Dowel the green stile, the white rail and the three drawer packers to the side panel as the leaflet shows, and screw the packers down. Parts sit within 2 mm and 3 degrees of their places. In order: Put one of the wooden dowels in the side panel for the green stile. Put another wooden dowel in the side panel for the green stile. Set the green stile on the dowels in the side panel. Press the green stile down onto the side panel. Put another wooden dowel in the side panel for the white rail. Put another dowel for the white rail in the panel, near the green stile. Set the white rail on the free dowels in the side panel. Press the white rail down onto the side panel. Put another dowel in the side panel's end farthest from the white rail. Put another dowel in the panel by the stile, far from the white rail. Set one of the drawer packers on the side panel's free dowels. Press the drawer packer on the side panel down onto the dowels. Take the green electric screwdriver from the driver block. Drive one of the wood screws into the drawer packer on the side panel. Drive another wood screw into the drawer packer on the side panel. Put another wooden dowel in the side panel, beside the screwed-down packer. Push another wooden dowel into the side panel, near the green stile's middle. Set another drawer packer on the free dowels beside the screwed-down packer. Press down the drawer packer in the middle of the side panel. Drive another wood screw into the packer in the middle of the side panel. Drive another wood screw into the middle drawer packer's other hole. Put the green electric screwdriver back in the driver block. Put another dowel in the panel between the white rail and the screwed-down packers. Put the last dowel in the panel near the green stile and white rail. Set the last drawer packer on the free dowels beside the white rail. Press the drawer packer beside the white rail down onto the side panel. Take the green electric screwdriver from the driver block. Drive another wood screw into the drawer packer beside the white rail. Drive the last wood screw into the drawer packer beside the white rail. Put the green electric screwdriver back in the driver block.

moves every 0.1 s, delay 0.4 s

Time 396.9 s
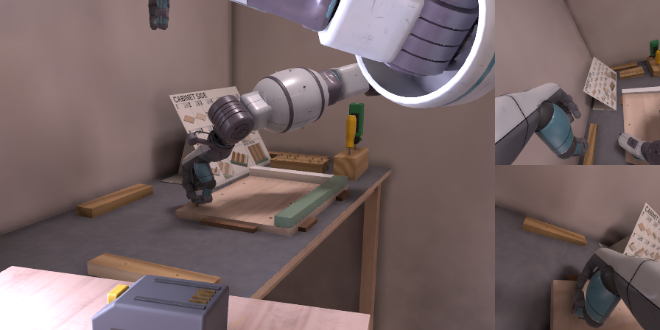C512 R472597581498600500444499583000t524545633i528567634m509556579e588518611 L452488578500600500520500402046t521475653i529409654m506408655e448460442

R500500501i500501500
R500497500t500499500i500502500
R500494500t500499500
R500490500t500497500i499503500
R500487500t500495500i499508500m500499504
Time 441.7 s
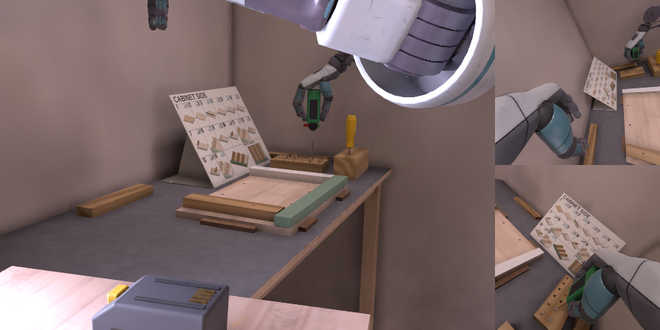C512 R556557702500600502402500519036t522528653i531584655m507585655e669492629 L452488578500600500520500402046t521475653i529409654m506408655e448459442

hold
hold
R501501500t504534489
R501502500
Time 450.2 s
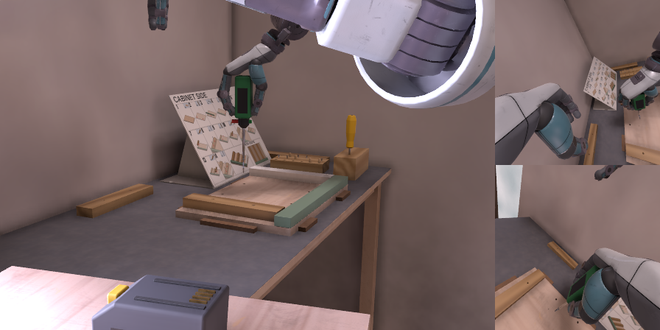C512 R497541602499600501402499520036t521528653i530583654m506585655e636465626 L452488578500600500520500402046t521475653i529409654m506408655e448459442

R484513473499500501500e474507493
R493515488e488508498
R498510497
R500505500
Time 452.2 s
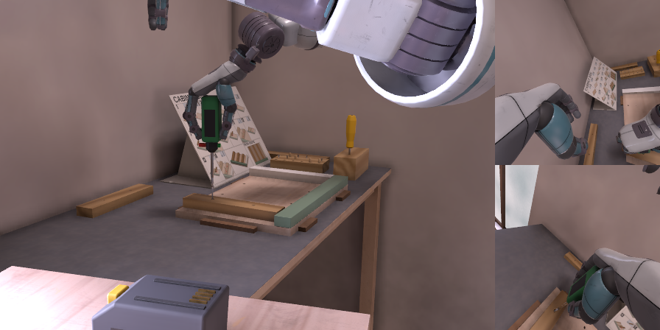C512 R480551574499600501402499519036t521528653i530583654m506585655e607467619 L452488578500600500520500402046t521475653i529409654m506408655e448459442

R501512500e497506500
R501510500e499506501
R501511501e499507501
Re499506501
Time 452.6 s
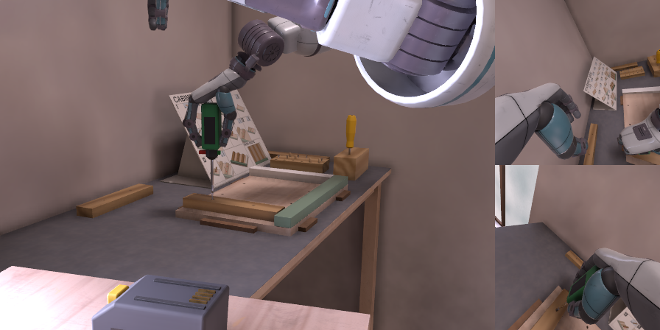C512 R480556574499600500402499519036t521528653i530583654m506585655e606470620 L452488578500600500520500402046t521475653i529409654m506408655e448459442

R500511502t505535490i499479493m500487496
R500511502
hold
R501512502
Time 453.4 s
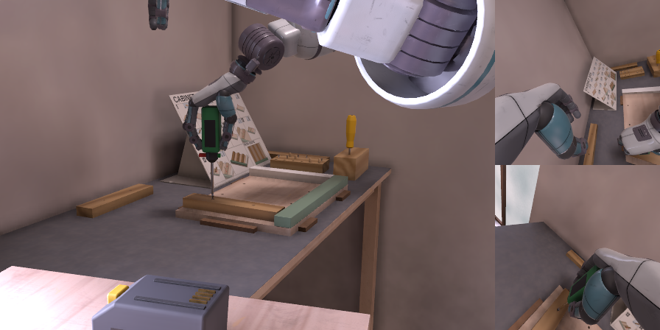C512 R480558573499600500402499518036t520528653i529583654m505585654e606471620 L452488578500600500520500402046t521475653i529409654m506408655e448460442

hold
R501512502
hold
R500512503
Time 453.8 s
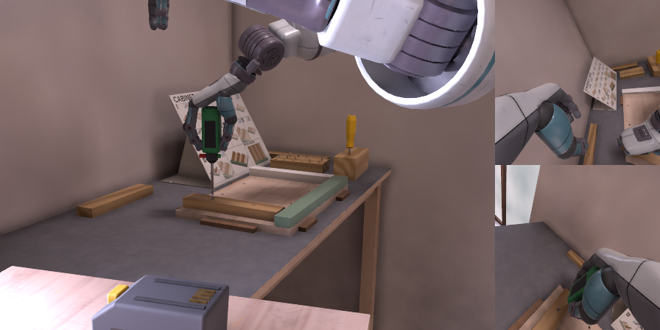C512 R480558573499600500402499518036t520528653i529583654m505585654e606471620 L452488578500600500520500402046t521475653i529409654m506408655e448460442

R500512503
hold
R501512502
hold
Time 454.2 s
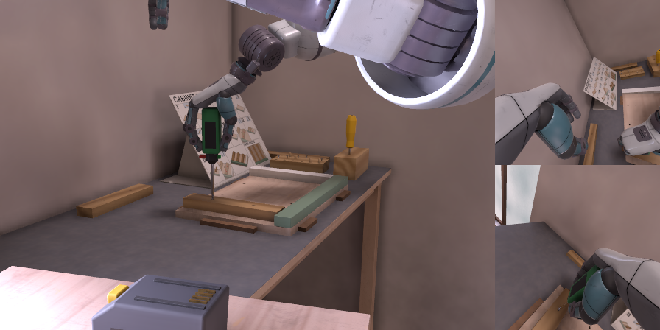C512 R480558573499600501402499518036t520528653i529583654m505585654e606472620 L452488578500600500520500402046t521475653i529409654m506408655e448460442

R500512502
R500512502
hold
R501512502
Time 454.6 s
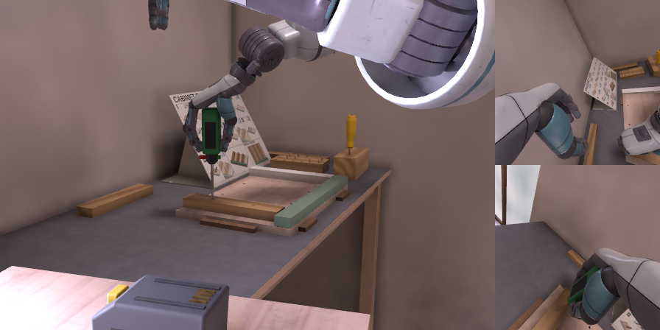C512 R480559573499600501402499518036t519528652i529583654m505586654e606472620 L452488578500600500520500402046t521475653i529409654m506408655e448460442

hold
R500512502
R500513502
hold
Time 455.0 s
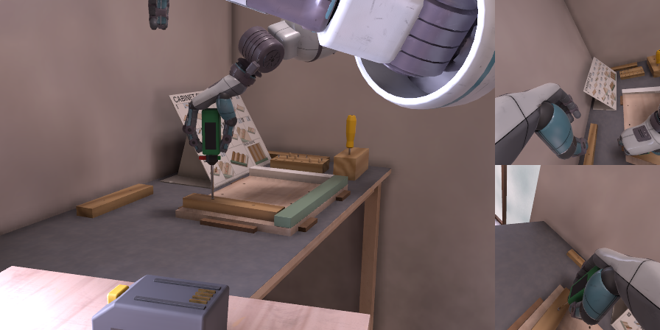C512 R480559573499600501402499518036t518528652i529583654m505586654e605472620 L452488578500600500520500402046t521475653i529409654m506408655e448460442

hold
R501513502
hold
R500513501
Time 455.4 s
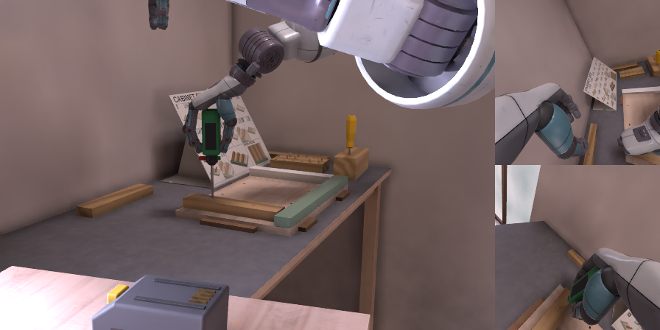C512 R480559573499600501402499518036t517528652i529582654m505586655e605472620 L452488578500600500520500402046t521475653i529409654m506408655e448460442

R500513501
hold
R501513502
hold
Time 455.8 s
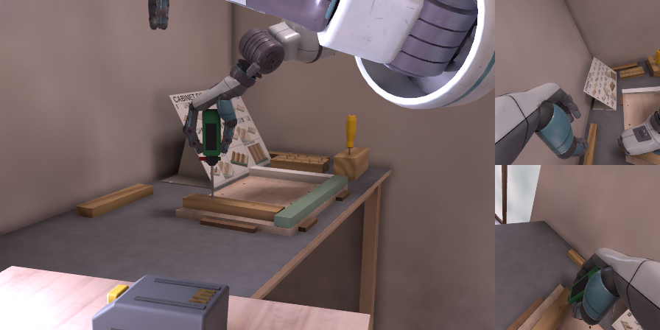C512 R480560573499600501402499517036t516528652i529582654m506587655e605473620 L452488578500600500520500402046t521475653i529409654m506408655e448460442

hold
hold
hold
hold
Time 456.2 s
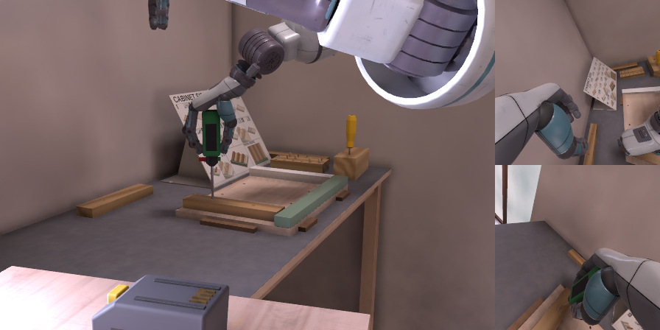C512 R480560573499600501401499517036t515528652i529582654m506587655e605473620 L452488578500600500520500402046t521475653i529409654m506408655e448460442

hold
R500507502
R500502502
R500498502e500496499
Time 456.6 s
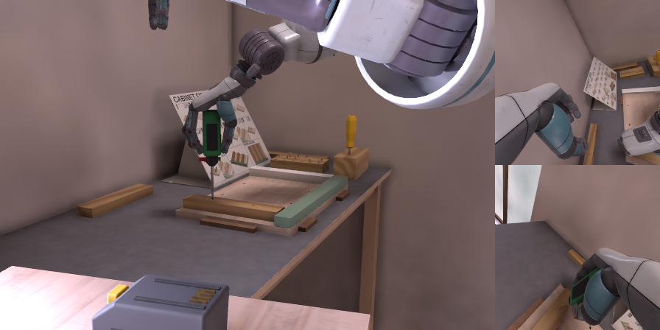C512 R480560573499600501401499517036t511528652i529581653m506588655e605473620 L452488578500600500520500402046t521475653i529409654m506408655e448460442

R500494501t509535490e501494499
R501485500e503490499
R503478502t503535489i500479493m501488496e507488500
R513477518e520486504
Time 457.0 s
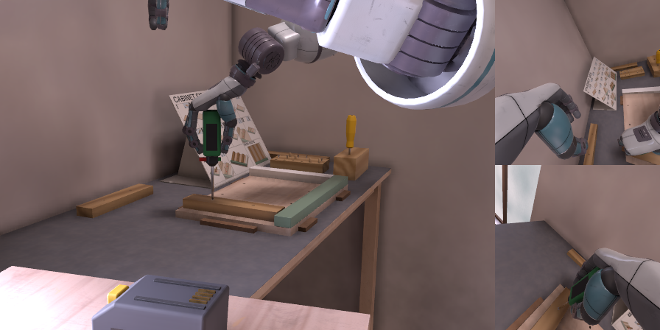C512 R480560574499600501402499517036t515527652i529581654m506586655e606473620 L452488578500600500520500402046t521475653i529409654m506408655e448460442

R524483535e537489510
R533491549e549496514
R536496554t502535490e550501513
R537500554500501500500e549503511
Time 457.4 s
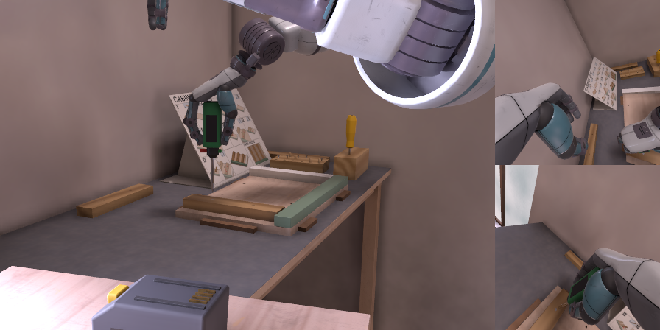C512 R481553575499600501402499518036t518527653i529582654m506585655e607469620 L452488578500600500520500402046t521475653i529409654m506408655e448460442

R536500553e549504509
R536499552e547503506
R536499553t502534490i501479493e544504504
R535498553e544506503
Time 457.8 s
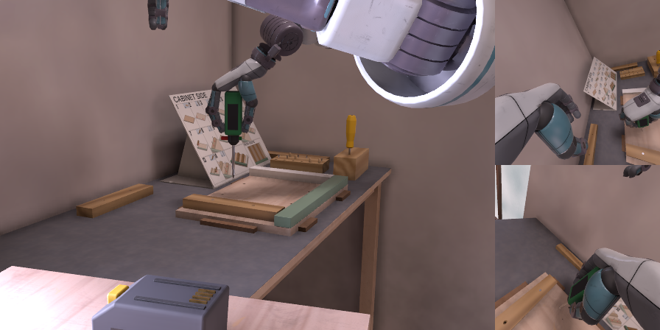C512 R495550595499600501402499519036t516527653i529582654m506586655e625467625 L452488578500600500520500402046t521475653i529409654m506408655e448459442

R536502553e541509502
R535499554501500500500e539507500
R535498554e536508499
R537501552e532512499
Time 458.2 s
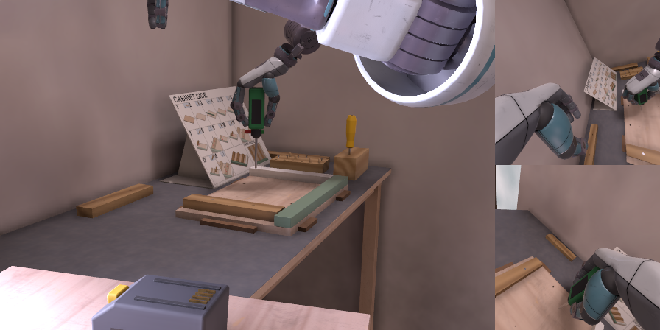C512 R509550617499600501402498519036t515527652i530582654m506586655e645468627 L452488578500600500520500402046t521475653i529409654m506408655e448459441

R536499552t502534490e530511498
R535499553501500500500e528510497
R536500553e524510497
R536500554501500500500e521510497
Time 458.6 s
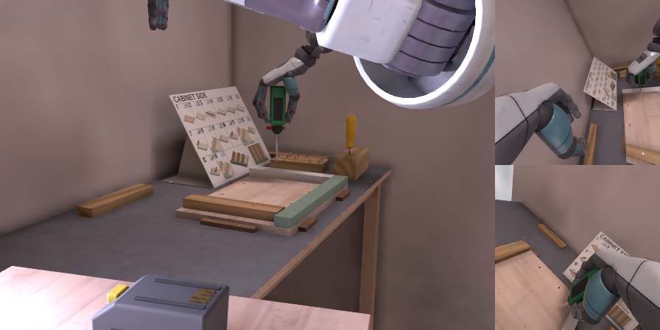C512 R524550639499600502402498519036t514528652i531581654m506587655e661472628 L452488578500600500520500402046t521475653i529409654m506408655e448460442

R536499553e517512498
R535500553e514511498
R535499553502501500500e512509498
R535500553e508511499
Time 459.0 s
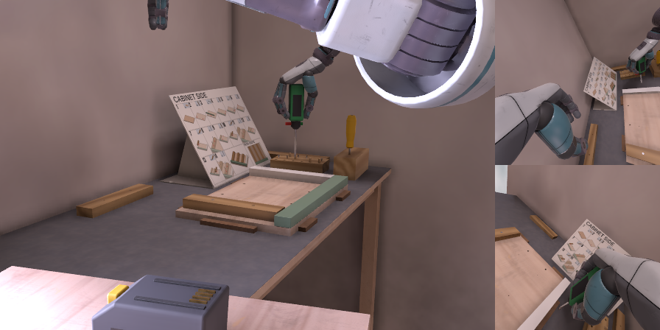C512 R539550662498600503402498519036t513528652i531581654m506587655e673477627 L452488578500600500520500402046t521475653i529409654m506408655e448460442

R534501550e504511500
R525508536e500510501
R514514521501500500500e499508501
R505515508
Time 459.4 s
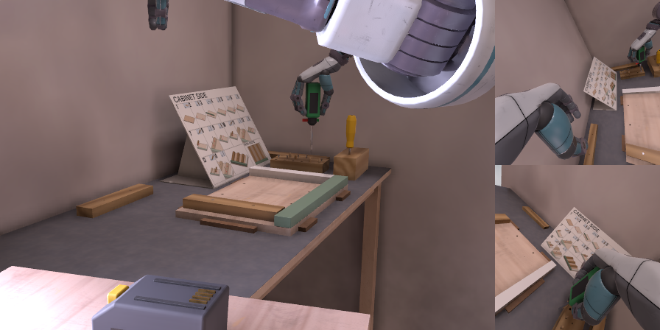C512 R554551684498600504402498519036t513528652i531581654m506587655e679482626 L452488578500600500520500402046t521475653i529409654m506408655e448460442

R501509503
hold
hold
R500499499
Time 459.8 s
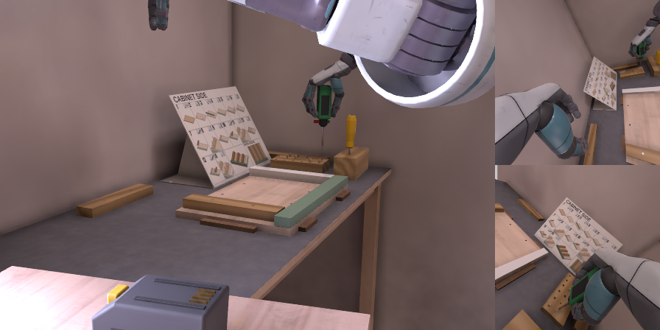C512 R564555698498600504402498519036t512528652i531581654m506587655e680487626 L452488578500600500520500402046t521475653i529409654m506408655e448460442

hold
hold
hold
R499501500
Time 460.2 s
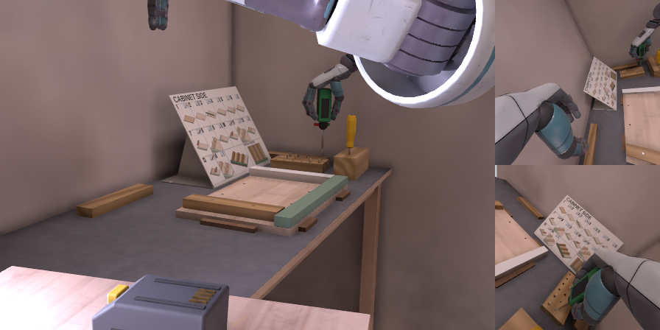C512 R564556698498600505402498520036t512528652i531581654m506587655e680488626 L452488578500600500520500402046t521475653i529409654m506408655e448459442

R499503500499500500500
R499503499
hold
hold
hold
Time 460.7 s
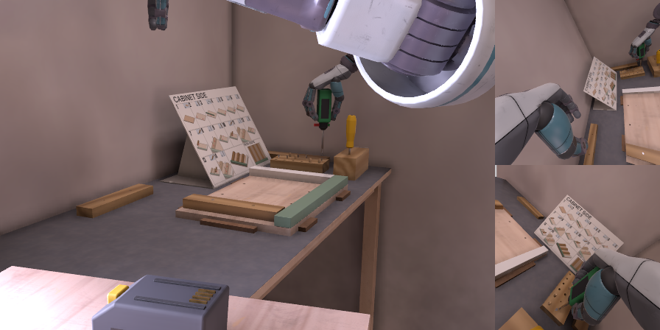C512 R564557698498600505402498520036t512528652i531581654m506587655e680488626 L452488578500600500520500402046t521475653i529409654m506408655e448459442

hold
hold
hold
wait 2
R500500500500499500500
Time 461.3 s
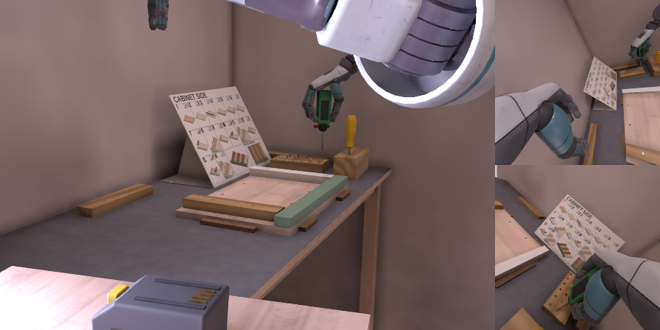C512 R563558698498600504402498520036t512528652i531581654m506587655e680488626 L452488578500600500520500402046t521475653i529409654m506408655e448459442

R500501500
R500503500
R500504500
R500506500
R500506500
R500506500
hold
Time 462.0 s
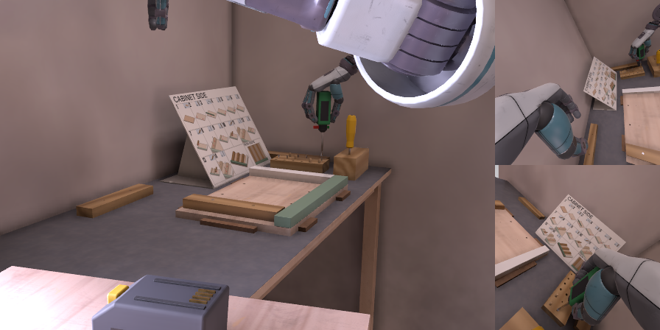C512 R563559698498600504402498519036t512528652i531581654m506587655e679489627 L452488578500600500520500402046t521475653i529409654m506408655e448459442

R501505500
Rt506533491m500485495
hold
hold
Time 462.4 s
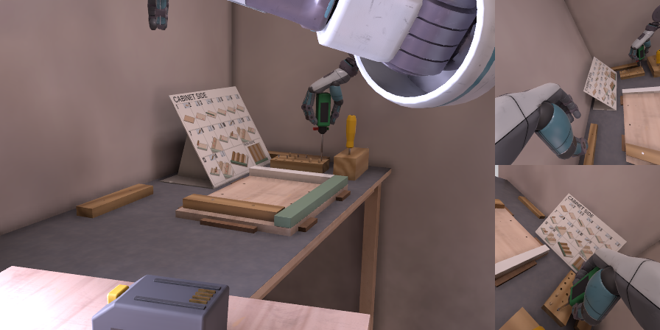C512 R563560698498600504402498519036t512528652i531581654m506587655e679490627 L452488578500600500520500402046t521475653i529409654m506408655e448459442

R501499500
R501493500
R500484501
R500475500e501487499
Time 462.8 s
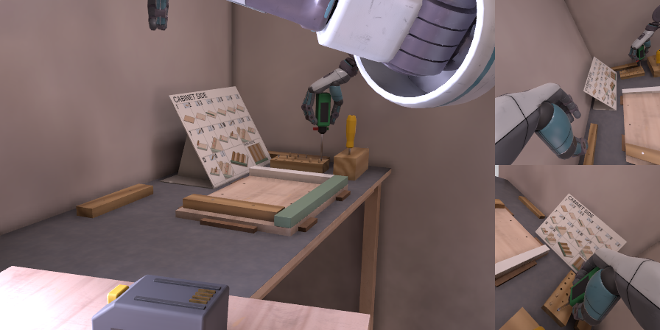C512 R563560698498600504402498519036t511528652i531581654m507588655e679490627 L452488578500600500520500402046t521475653i529409654m506408655e448460442

R500471499e501486499
R500471499e501488499
R500483499e501493499
R500492500
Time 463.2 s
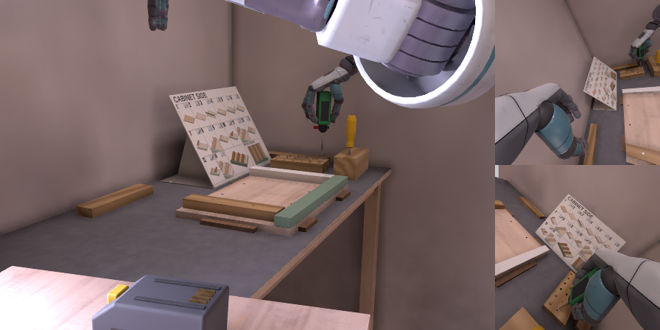C512 R563558698498600504402498519036t512528652i531580654m507587655e680489627 L452488578500600500520500402046t521475653i529409654m506408655e448460442

R500500500t507534490m500485495
hold
hold
hold
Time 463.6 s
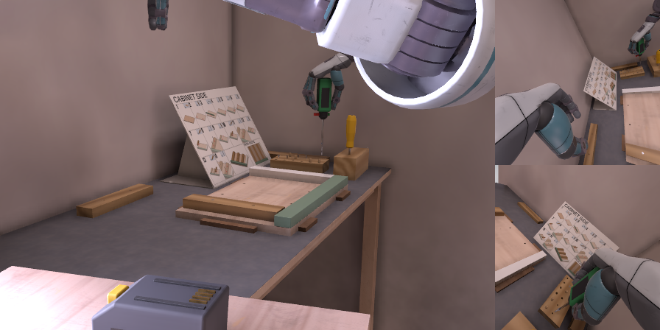C512 R563547698498600504402497519036t512528652i531580654m507587655e680484626 L452488578500600500520500402046t521475653i529409654m506408655e448460442

R498487494
R494478486
R486480467
R479491448e509487496
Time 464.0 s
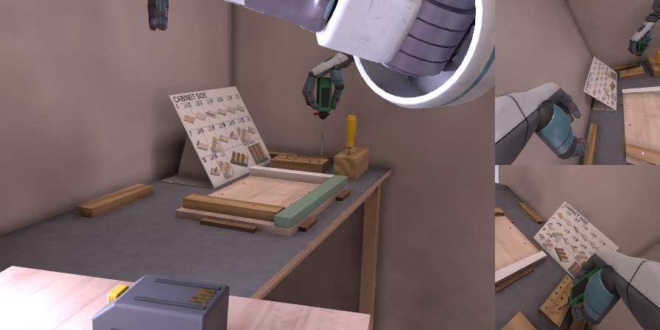C512 R563548698498600503402498519036t512528652i531581654m507587655e680484626 L452488578500600500520500402046t521475653i529409654m506408655e448460442

R475497438e508486496
R474497437e504487497
R474500437499500500500e498489499
R473499438e494489500
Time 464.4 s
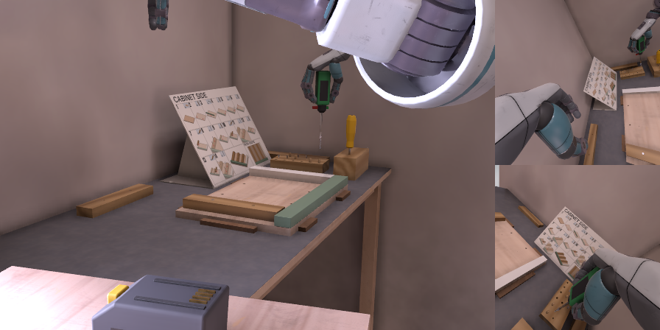C512 R560542692498600504402498519036t512528652i531581654m507587655e682482625 L452488578500600500520500402046t521475653i529409654m506408655e448460442

R474500438e490489501
R474498438e488487501
R474499437e483487502
R474498437e479486503
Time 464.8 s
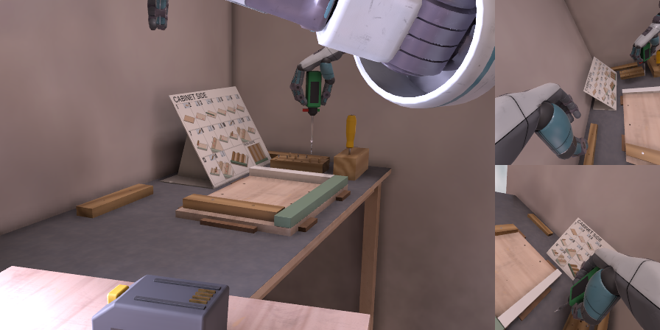C512 R550541666498600504402498519036t512528652i531581654m507587655e683476624 L452488578500600500520500402046t521475653i529409654m506408655e448459442

R474499437e475488504
R474499438e471489504
R473497438e467487503
R474500437e462490503
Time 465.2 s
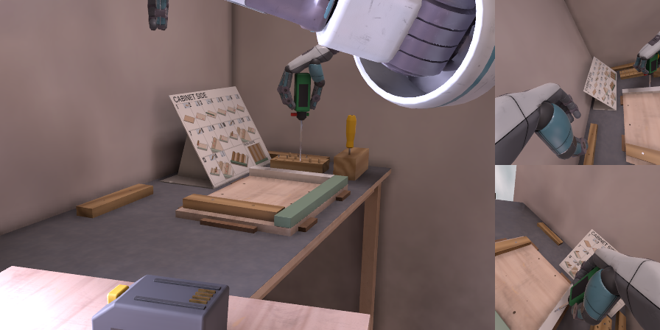C512 R539541640498600504402497519036t512528652i531581654m507587655e678471625 L452488578500600500520500402046t521475653i529409654m506408655e448459442

R474500437e459490502
R474499438e455491501
R473498438e452491499
R474500438e448493497
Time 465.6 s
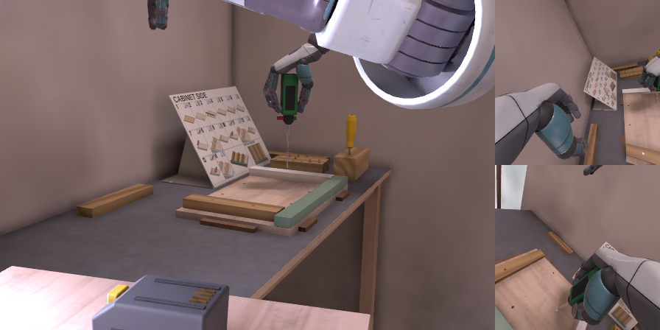C512 R528541614498600503402497519036t512528652i531581654m507587655e666466626 L452488578500600500520500402046t521475653i529409654m506408655e448460442

R474499438e445492494
R475500441e444493491
R480505454e454499492
R488513470e469506496 Le499502500
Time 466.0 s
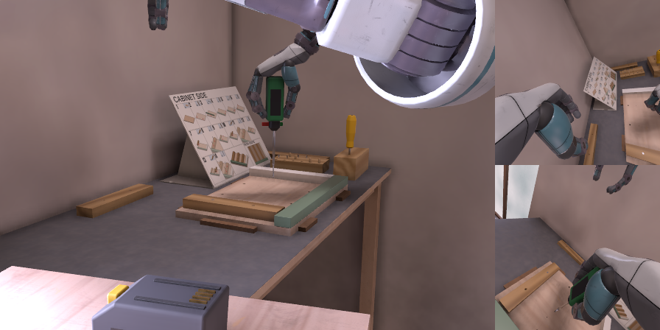C512 R517541588498600503402497519036t512528652i531581654m507587655e648462626 L452488578500600500520500402046t521475653i529409654m506408655e448460442

R495515486e483511499
R499510496e493507500
R502508500e498506501 Le501497499
hold
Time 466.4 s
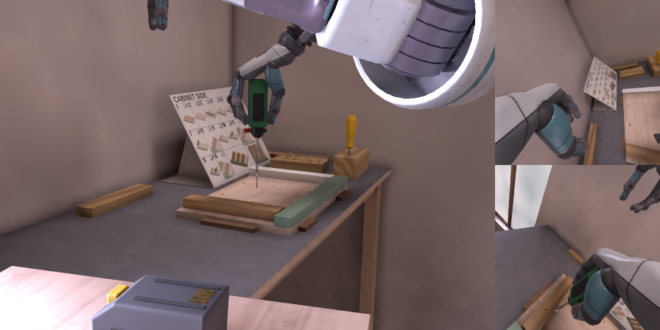C512 R506542564498600503402497519036t513528652i531581654m507587655e626460623 L452488578500600500520500402046t521475653i529409654m506408655e448460442

R500498500
hold
hold
hold
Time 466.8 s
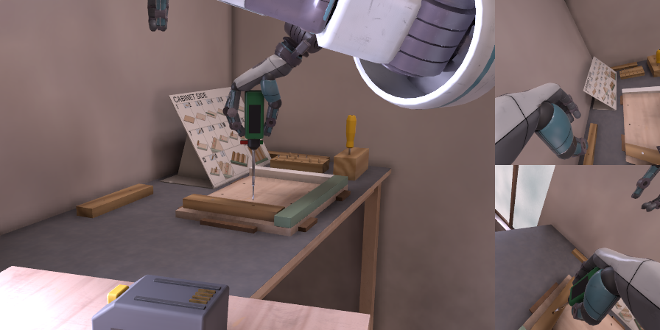C512 R505547560498600503402497519036t513528652i531581654m507587655e621463623 L452489578500600500520500402046t521475653i529409654m506408655e448460442

R500499501
R500499501
hold
hold
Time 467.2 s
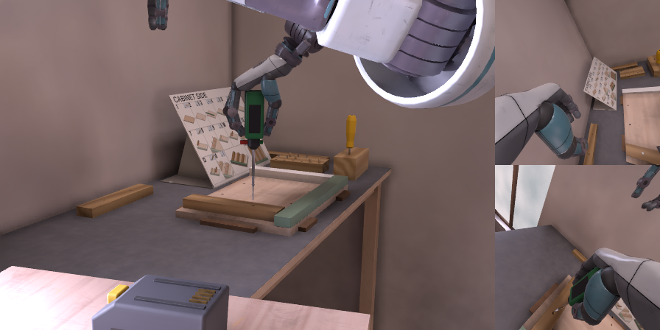C512 R505547560497600503402497519036t513528652i531581654m507587655e621463623 L452488578500600500520500402046t521475653i529409654m506408655e448459442

R501504500
R501507500501501500500
R501508500
R500505500t507534490i498480493
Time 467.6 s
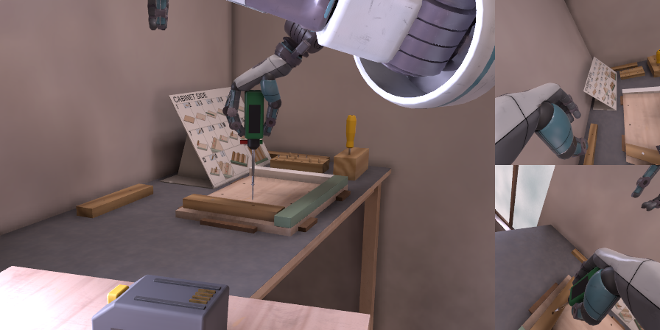C512 R505547561497600503402497519036t513528652i531581654m507587655e622463623 L452488578500600500520500402046t521475653i529409654m506408655e448459442

R500504500
R500503500
R500502499
hold
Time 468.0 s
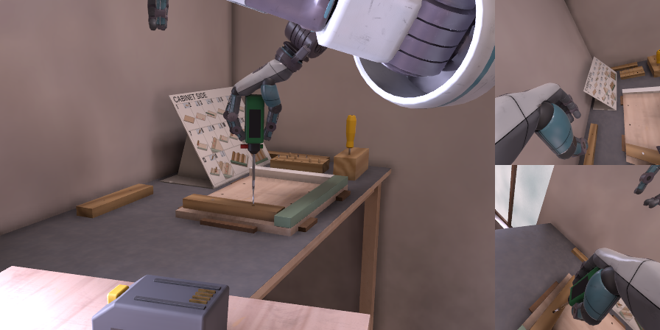C512 R505550561498600503402497520036t513528652i531581654m507587655e621465623 L452488578500600500520500402046t521475653i529409654m506408655e448459442

hold
hold
R500500501
R500498500
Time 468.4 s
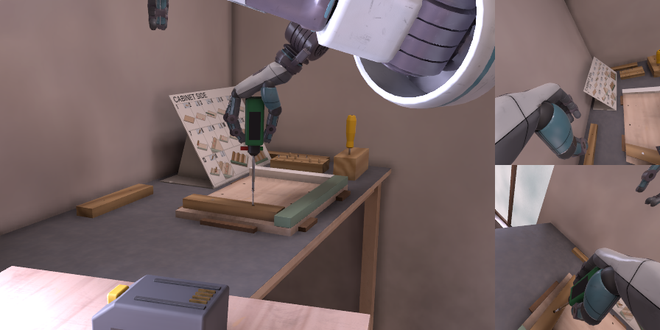C512 R505551561497600504402497519036t513527652i529581654m507587655e621466623 L452488578500600500520500402046t521475653i529409654m506408655e448459442

R500492500
R500486500e503489498
R500488500e503488498
hold
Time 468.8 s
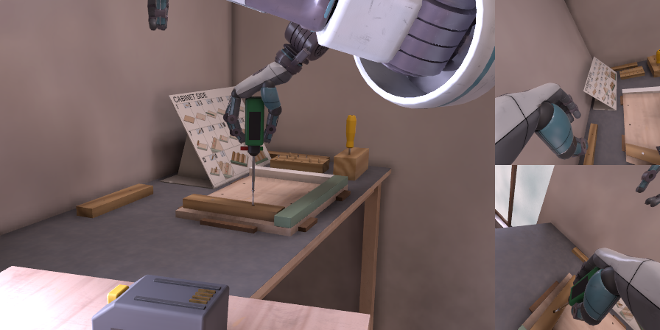C512 R505551561497600504402497519036t513527652i529581654m507587655e620466623 L452488578500600500520500402046t521475653i529409654m506408655e448459442

hold
hold
R499502501499500499500
R499505500498500498500
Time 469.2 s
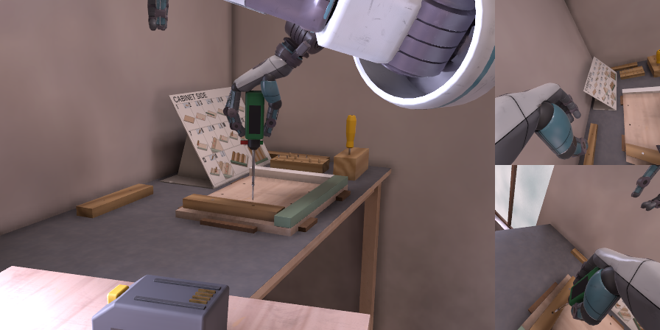C512 R505547561497600503402497519036t513527652i529581654m507587655e621463623 L452488578500600500520500402046t521475653i529409654m506408655e448460442

R500507500
R500506500t505534490
R500504500
R500503500
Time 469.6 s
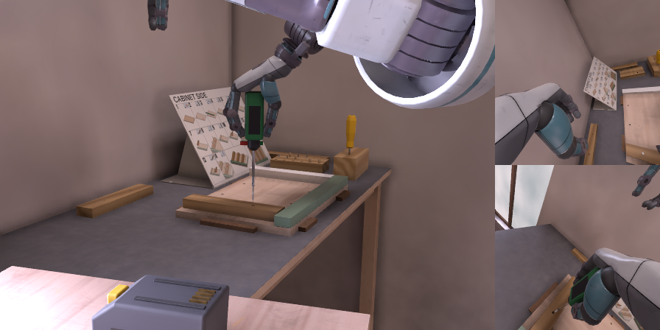C512 R505548561498600502402498519036t513527652i529581654m507587655e621463623 L452488578500600500520500402046t521475653i529409654m506408655e448459442

R500502500
hold
hold
hold
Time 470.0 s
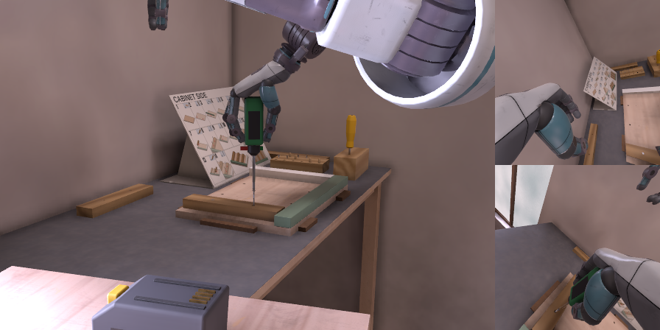C512 R505551561499600501402499519036t513527652i529581654m507587655e620465623 L452488578500600500520500402046t521475653i529409654m506408655e448459442

hold
hold
R501499499
hold
